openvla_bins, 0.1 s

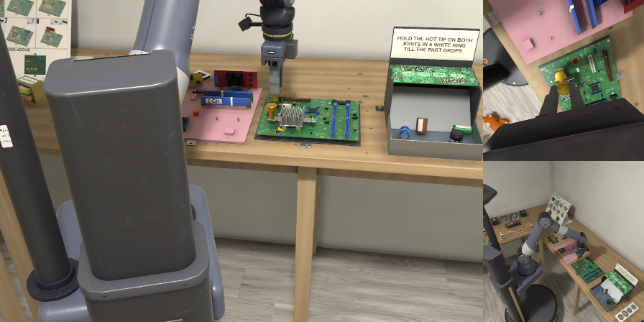R 82 -176 1265, 2 83 55, 28 -53 80, 23. Base. Camera 1469, -3 -83 -55

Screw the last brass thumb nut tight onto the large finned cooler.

142 130 126 127 97 108 28 128 128 128
